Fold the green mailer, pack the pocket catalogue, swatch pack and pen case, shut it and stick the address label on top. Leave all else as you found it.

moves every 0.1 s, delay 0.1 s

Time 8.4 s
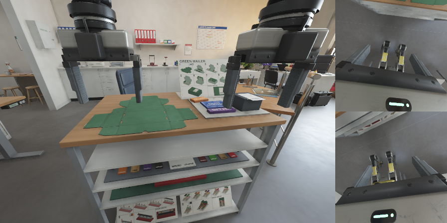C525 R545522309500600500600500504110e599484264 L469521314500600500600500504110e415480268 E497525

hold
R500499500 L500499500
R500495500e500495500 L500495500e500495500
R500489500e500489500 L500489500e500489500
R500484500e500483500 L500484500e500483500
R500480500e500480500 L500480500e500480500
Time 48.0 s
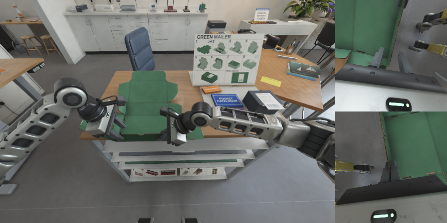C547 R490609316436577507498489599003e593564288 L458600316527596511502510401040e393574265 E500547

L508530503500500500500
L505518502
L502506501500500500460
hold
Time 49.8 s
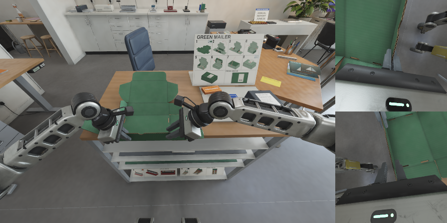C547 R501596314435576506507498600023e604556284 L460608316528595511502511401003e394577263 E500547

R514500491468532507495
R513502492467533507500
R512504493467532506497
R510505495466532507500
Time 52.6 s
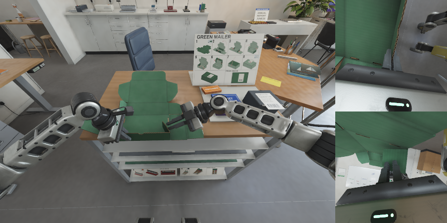C547 R502602327413548492526533409005e600565281 L460608316528595511502511401003e394577263 E500547

R535488522465529499540 L500501500498500501500
R535489523465528499531 L499501501495500501500
R527493528464528500526 L499501502493500501500
R514500537464527501500 L500502502492500501500
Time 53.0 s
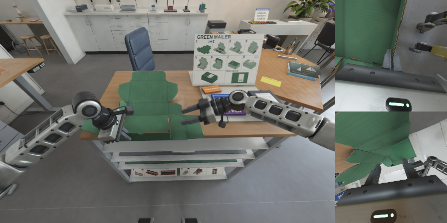C547 R519597338413549508478477405074e609556278 L460608317528596507502507400003e396577265 E500547

R500507546464526502519 L500502501494500501500
R490513553464526503500 L500501501
R481513549469523504509
R473510537477516505500
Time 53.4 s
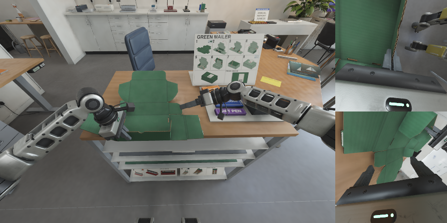C547 R518600358416552514450433445110e596556291 L460608317528596501502501400003e397577267 E500547

R466506521486508507500e463505520
R460500505496499509500
R460494493504492509500
R466490485510488509500
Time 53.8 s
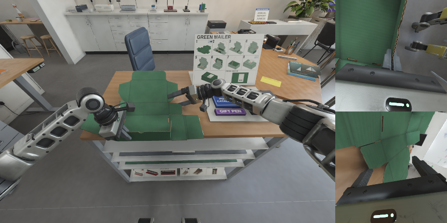C547 R503601366411544511455420461110e582560297 L460609317528596501502500400003e397577266 E500547

R473488478516485508500
R485488475523483505500
R495491475530482503500 L502500505
R505495478535482502500 L501500511
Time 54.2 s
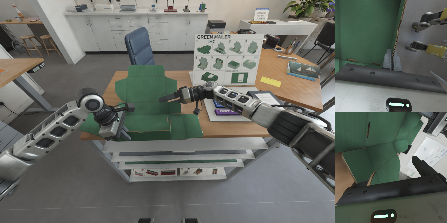C547 R494596357406535502473432431110e583564294 L460609317528596501503500400003e397577267 E500547

R507502479537483501500e515508488 L500500517
R507508480536485501500e514509487 L499500520
R504508484527489501500 L500499516
R501505492512494501500
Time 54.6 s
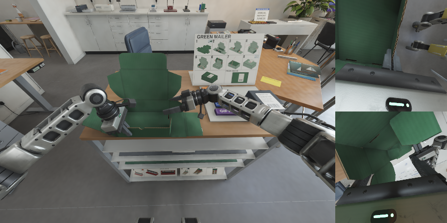C547 R497597350406534499491473404110e588566290 L460609323528596500500499400003e399576271 E500547

R499502496
R498500497499499500500
L500500502
hold
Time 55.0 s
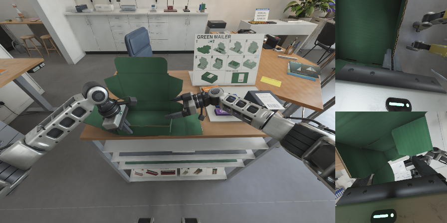C547 R498598348406534499495484401110e588567289 L460609324528596500500500400003e400576272 E500547

R498503497
R498508495
R497512493499499500500
R497513492
